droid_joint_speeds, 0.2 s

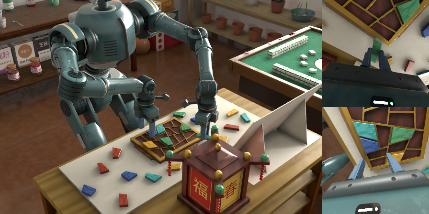R joints 90 35 -109 117 -99 73 4, 371 -111 63, 0 0 -100, 98 -19 0, 63. L joints 87 2 -106 51 -82 76 63, 568 15 67, 0 0 -100, -25 97 0, 21. Torso joints 343. Base. Camera 1298 -1035 991, -57 62 -53, 74 67 -1

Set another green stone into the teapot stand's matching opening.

[0.06, 0.63, -0.06, 0.19, -0.03, -0.01, -0.21, 0.42, 0.11, 0.30, -0.02, 0.77, -0.12, -0.07, -1.07, 0.85, -0.006, 0.000, 0.000, 0.00]
